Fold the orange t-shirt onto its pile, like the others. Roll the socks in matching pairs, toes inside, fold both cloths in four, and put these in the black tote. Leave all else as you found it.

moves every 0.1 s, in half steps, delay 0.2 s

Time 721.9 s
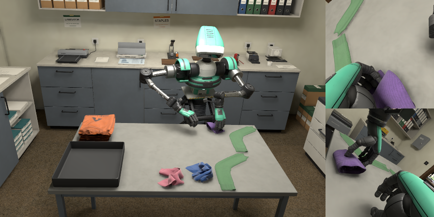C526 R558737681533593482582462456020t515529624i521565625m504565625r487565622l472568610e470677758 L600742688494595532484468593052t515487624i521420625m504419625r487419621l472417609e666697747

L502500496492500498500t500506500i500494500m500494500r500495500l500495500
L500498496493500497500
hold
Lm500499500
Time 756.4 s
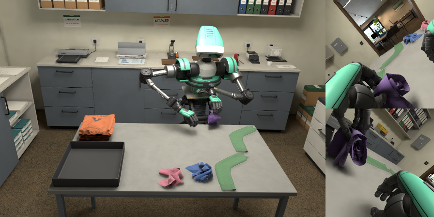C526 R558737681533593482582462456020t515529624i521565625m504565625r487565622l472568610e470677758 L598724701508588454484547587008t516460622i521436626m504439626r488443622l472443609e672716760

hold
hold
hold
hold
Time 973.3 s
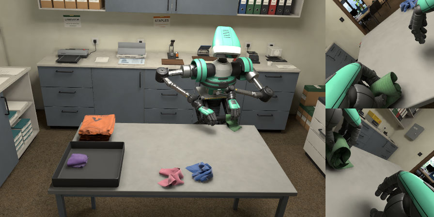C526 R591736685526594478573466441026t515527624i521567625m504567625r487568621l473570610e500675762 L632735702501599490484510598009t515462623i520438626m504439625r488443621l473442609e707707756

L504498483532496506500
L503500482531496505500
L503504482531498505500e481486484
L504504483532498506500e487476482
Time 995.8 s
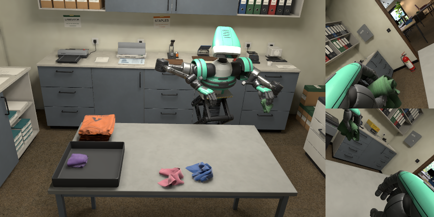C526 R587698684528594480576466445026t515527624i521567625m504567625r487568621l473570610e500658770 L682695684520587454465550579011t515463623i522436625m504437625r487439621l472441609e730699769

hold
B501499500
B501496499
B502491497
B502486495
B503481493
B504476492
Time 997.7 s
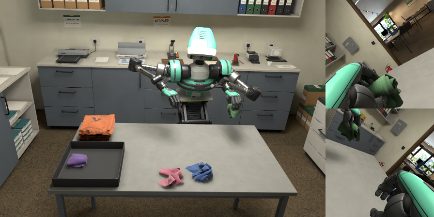C526 R521698671525594476569466436026t515527624i521567625m504567625r487568621l473570610e445658766 L615695659514587452475550583011t516463623i522436625m504437625r487439621l472441609e673699737

B510432477
B510431476
B510430476
B511429476
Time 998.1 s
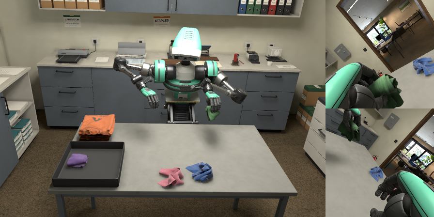C526 R480698667523594475563466431026t515527624i521567625m504567625r487568621l473570610e408658768 L573695648510587451482550585011t516463623i522436625m504437625r487439621l472441609e633699720

B511428476
Lr501503499 B511428476
B511429476
B510430476
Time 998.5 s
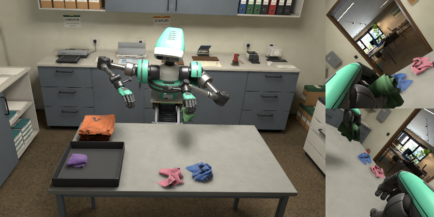C526 R446698666521594473559466427026t515527624i521567625m504567625r487568621l473570610e384658771 L537695641507587450487550586011t517463623i522436625m504437625r487439621l472441609e606699711

B510431477
B510432477
B510433477
B510435478
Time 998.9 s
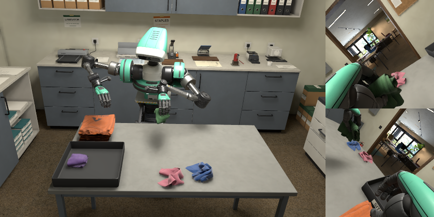C526 R402698668519594472553466422026t515527624i521567625m504567625r487568621l473570610e346658779 L492695636503587450494550586011t517463623i521436625m504437625r488439621l472441609e561699699

B510437479
B509440480
B508443481
B508447482
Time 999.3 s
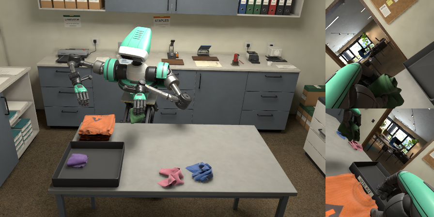C526 R371698671518594471548466419026t515527624i521567625m504567625r487568621l473570610e325658784 L458695634501587450499550587011t517463623i521436625m504437625r488439621l472441609e536699694

B508450483
B507453484
B507457485
B506461487
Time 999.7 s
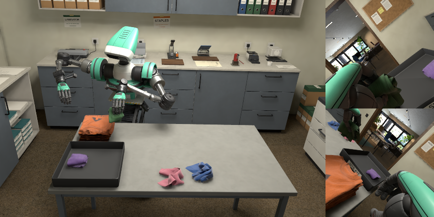C526 R341698677516594470544466417026t515527624i521567625m504567625r487568621l473570610e302658792 L427695635498587450504550586011t518462623i521436625m504437625r488439621l472441609e508699690

B505466489
B505470490
B504475491
B503479493
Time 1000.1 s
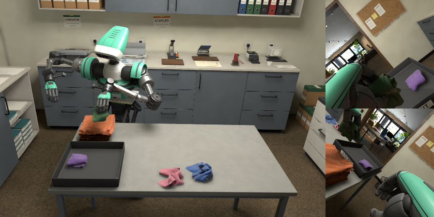C526 R318698682515594469540466415026t515527624i521567625m504567625r487568621l473570610e282658799 L402695636496587450507550586011t518462623i521436625m504437625r488439621l472441609e483699688

B503484495
B502489496
B501494498
hold
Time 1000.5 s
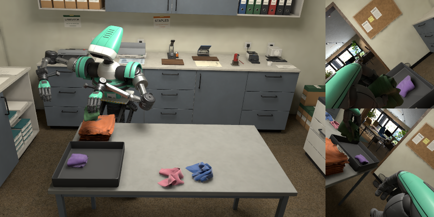C526 R308698685514594469538466414026t515527624i521567625m504567625r487568621l473570610e275658802 L390695637495587450509550586011t518462623i521436625m504437625r488439621l472441609e474699687

hold
hold
hold
hold
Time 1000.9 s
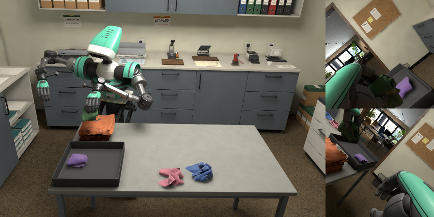C526 R307698685514594469538466414026t515527624i521567625m504567625r487568621l473570610e275658802 L390695637494587450509550586011t518462623i521436625m504437625r488439621l472441609e474699687

hold
hold
hold
hold
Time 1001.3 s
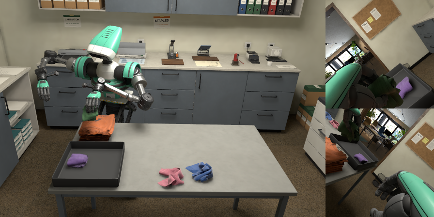C526 R307698685514594469538466414026t515527624i521567625m504567625r487568621l473570610e275658802 L390695637494587450509550586011t518462623i521436625m504437625r488439621l472441609e474699687

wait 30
L507500477
L515500451497500499500
L523502427496498500500
L528504412496498500500
L530508407494498501500
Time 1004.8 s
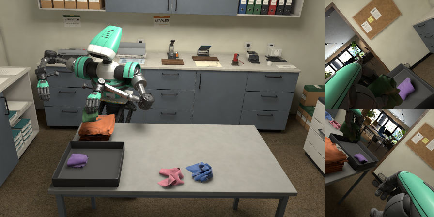C526 R307698685514594469538466414026t515527624i521567625m504567625r487568621l473570610e275658802 L391695630495586449509551586011t518462623i521436625m504437625r488439621l472441609e476698688

L531510408e511492503
L528510412494500501500e507492500
L528510415494500501500e501496497
L527516418493498500500e493500497
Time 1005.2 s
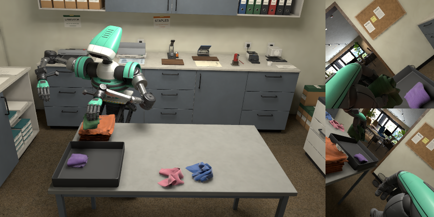C526 R307698685514594469538466414026t515527624i521567625m504567625r487568621l473570610e275658802 L398697610495585447508553584011t518462623i521436625m504437625r488439621l472441609e477697688

L524516420493498500500e491500496
L522516425494498501500e487498494
L522518428494498501500i499518494
L523518430493498500500
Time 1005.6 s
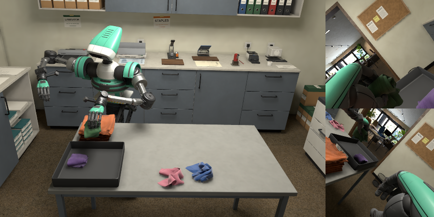C526 R307698685514594469538466414026t515527624i521567625m504567625r487568621l473570610e275658802 L403700595496583444507556582011t518462623i521436625m504437625r488439621l472441609e476697687

L521522431493500500500
L521528431494498501500
L521532431492498502500t501475489
L521536431491498501500
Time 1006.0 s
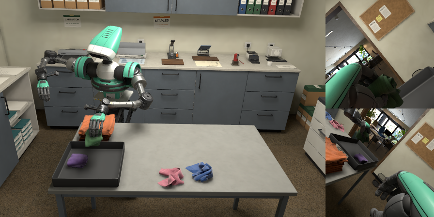C526 R307698685514594469538466414026t515527624i521567625m504567625r487568621l473570610e275658802 L408705577496580440506560580011t518462623i521436626m504437625r488439621l472441609e470697685

L521538431491498501500
L520540436493498500500
L518542445493498500500m500510496
L512542455491498501500
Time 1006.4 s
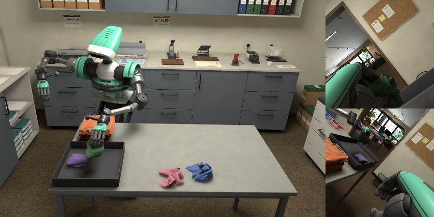C526 R307698685514594469538466414026t515527624i521567625m504567625r487568621l473570610e275658802 L413713562497577436504564577011t518462623i522435626m504437626r488439621l472441609e461697683

L510540466
L505538481494498501500
L502536492
L499536498
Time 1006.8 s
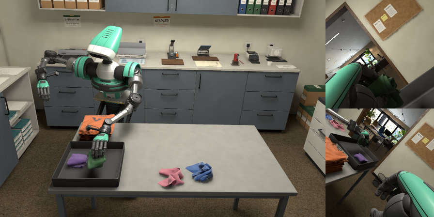C526 R307698685514594469538466414026t515527624i521567625m504567625r487568621l473570610e275658802 L416721554497575434504567575010t518462623i522435626m503437625r488439621l472441609e452696682

L500532500
L498530501
L499526503
L501520509502498499500
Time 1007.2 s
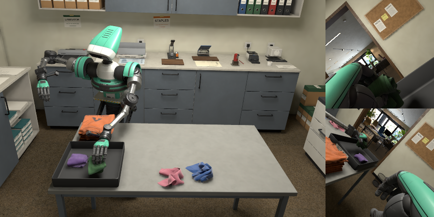C526 R307698685514594469538466414026t515527624i521567625m504567625r487568621l473570610e275658802 L416730552497573432503568573010t518462623i522435626m503437625r488439621l472441609e444697682

L499518517506496499500
L499514522507498500500
L499516522507498500500
L501514521507498500500
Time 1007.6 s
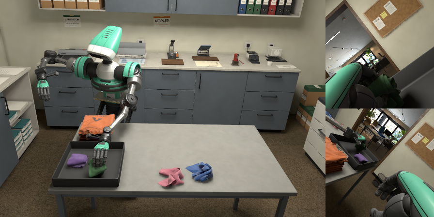C526 R307698685514594469538466414026t515527624i521567625m504567625r487568621l473570610e275658802 L415734555499575434502566575010t518462623i522435626m503437625r488439621l472441609e447701684

L499514522509498499500
L501516521510498501500
L498516520510498501500
L500516516512498500500e514498501
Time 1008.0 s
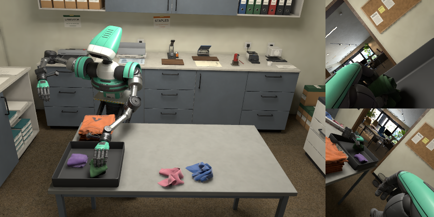C526 R307698685514594469538466414026t515527624i521567625m504567625r487568621l473570610e275658802 L416738559500579438501562579011t518462623i522435626m503437625r488439621l472441609e452704685

L499516514513500499500e511492498
L499512510512500500500
L500510507507500500500
L500504504504500500500l500501500
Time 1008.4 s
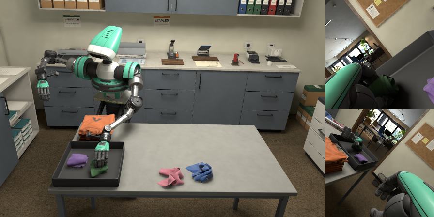C526 R307698685514594469538466414026t515527624i521567625m504567625r487568621l473570610e275658802 L415741563500584445500555584011t518462623i522435626m503437625r488439621l472441609e454704685

hold
L500500500
hold
hold
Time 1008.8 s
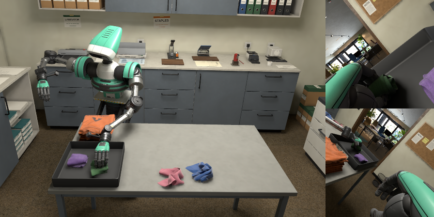C526 R307698685514594469538466414026t515527624i521567625m504567625r487568621l473570610e275658802 L415743564500586448501552586011t518462623i522436626m503437625r488439621l472442609e455704685

L500500500501500502500
L500500500504500502500t501477490i499517494m501509497
L500500500506500501500t500481492i499515495m501508497
L501502502506500499500t500482493i499514495m501507497r500502500
L501502502506500499500t499488496i499511497m501505498r500501500l500498500
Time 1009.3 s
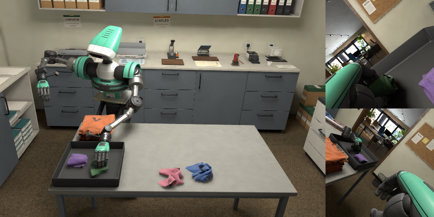C526 R307698685514594469538466414026t515527624i521567625m504567625r487568621l473570610e275658802 L415743564499586450500550586011t518463623i522436626m503437625r488439621l472442609e454703685

L499500503507500500500t498499499i499505499m500501499r500498500l500494500
L500500504507500500500t497508501i500498500m500496500r500494500l500493500
L500500504509500499500t497506501i500500499m500499500r500497500l500494500
L500500504510500501500t498510500i500494499m500494500r500492500l500492500
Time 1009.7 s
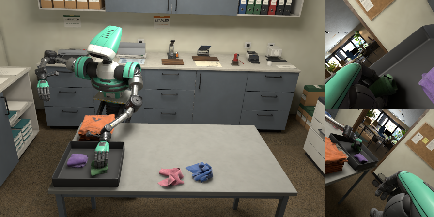C526 R307698685514594469538466414026t515527624i521567625m504567625r487568621l473570610e275658802 L415743565500588453501547588014t517465624i521436626m504437625r488438622l472439609e454703684

L500498504510500501500t498504500i500498500m500497500r500498500l500496500
L501498506512500500500t499509499i500493500m500492500r500494500l500492500
L501496509513500499500t499505500i500498501m500495500r500498500l500496500
L501496509513500499500t500510499i500493500m500490499r500493500l500492500
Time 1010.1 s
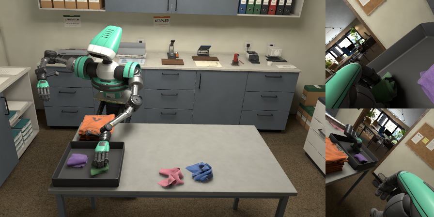C526 R307698685514594469538466414026t515527624i521567625m504567625r487568621l473570610e275658802 L415743566500592460500540592030t514476625i521431625m504431625r488431622l472430609e453701684

L501494509512500500500t501502500i500498500m501494500r500496500l500497500
L500490507510500501500t501503500i500495499m501491499r500494500l500494500
L500480507m500498501r500496500
L499466506i500497500l500496500
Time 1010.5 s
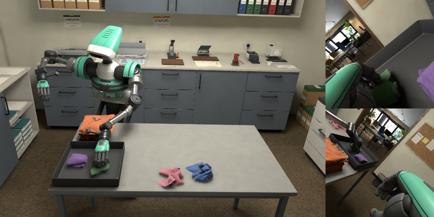C526 R307698685514594469538466414026t515527624i521567625m504567625r487568621l473570610e275658802 L416743568500595468501532595046t514484624i521425626m504422625r488425622l472423610e453699683

L500454504t500501500i500498500r500498500
L500446507502502499500
L502444511504504500500m500501499
L506442517504506500500
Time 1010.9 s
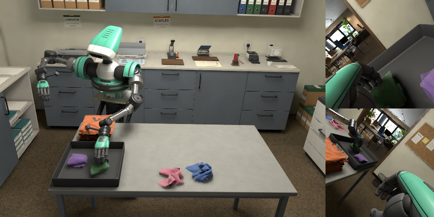C526 R307698685514594469538466414026t515527624i521567625m504567625r487568621l473570610e275658802 L415735569500596471501529596049t515485624i521421625m504420626r487421622l472419610e456697682

L508442525507508500500m500501500
L515442536509510499500
L518438545509510499500t500499500m500499500r500501500l500501500e551484506
L523436556511510498500i500501500m500501500e557484509
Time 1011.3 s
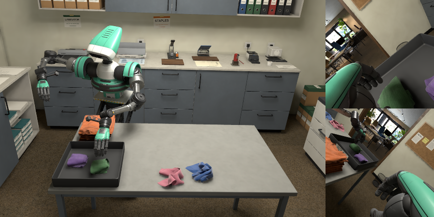C526 R307698685514594469538466414026t515527624i521567625m504567625r487568621l473570610e275658802 L417723574499597475505525597049t515485624i521421625m504421625r487421622l472419610e463695683

L527432563511510498500i500500501m500501500e561482515
L529430571510510501500t500495500i500502500e560484517
L532428574509510499500t500499500i500501500
L527444563509508499500
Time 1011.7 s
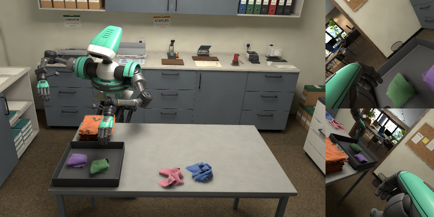C526 R307698685514594469538466414026t515527624i521567625m504567625r487568621l473570610e275658802 L422709586498598481513519597048t515485624i521421626m504422625r487421622l472419610e476691685

L518460545507506500500t500502500
L509480523
L502494508
hold
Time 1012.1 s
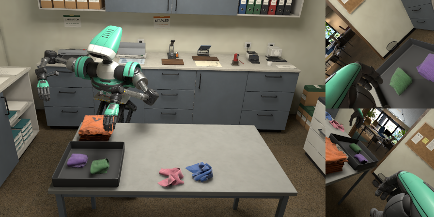C526 R307698685514594469538466414026t515527624i521567625m504567625r487568621l473570610e275658802 L426699598498599485517515597046t515483624i521422625m504422625r487421622l472419610e482689688

hold
hold
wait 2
R499500503 L500498500
hold
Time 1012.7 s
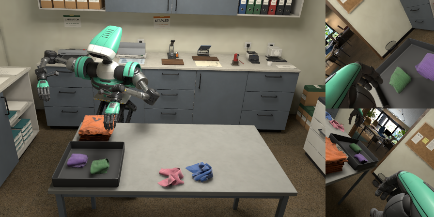C526 R307698685514594469538466414026t515527624i521567625m504567625r487568621l473570610e275658802 L427698599497599486518514597047t515484624i521422625m504422625r487421622l472419610e483689688

R501498502
hold
hold
B500502501
B499506502
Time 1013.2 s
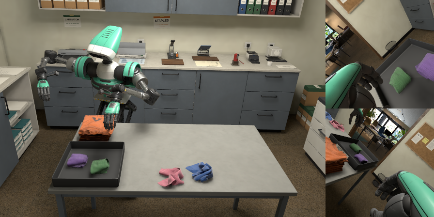C526 R307698685514594469538466414026t515527624i521567625m504567625r487568621l473570610e275658802 L427698599497599486518514597047t515484624i521422625m504422625r487421622l472419610e483689688

L503500501 B499513504
B498520507
B498527510
B497532512
